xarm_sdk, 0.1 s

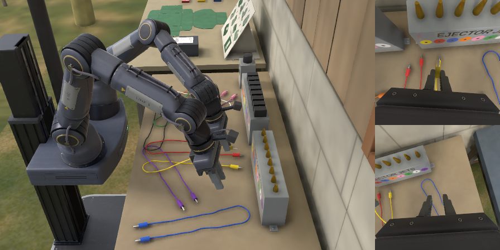R 538 -432 999, 33 -6 -94, -18 -98 0, 27. L 574 -159 898, 34 -6 -94, -17 -99 0, 12. Base. Camera 503 -1189 1741, -5 81 -59, 100 3 -4
right.set_servo_cartesian([537.9, -431.7, 998.8, -179.7, -19.9, -10.6])
right.set_gripper_position(207)
left.set_servo_cartesian([574.3, -158.8, 897.8, 180.0, -20.2, -9.8])
left.set_gripper_position(93)
base.move(0.0, 0.0, 0.0)

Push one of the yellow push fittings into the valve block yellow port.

right.set_servo_cartesian([549.1, -380.3, 976.7, -179.7, -19.8, -10.9])
left.set_servo_cartesian([581.1, -111.0, 917.4, 180.3, -19.9, -8.1])
left.set_gripper_position(1)
base.move(-0.1, 0.1, 0.0)
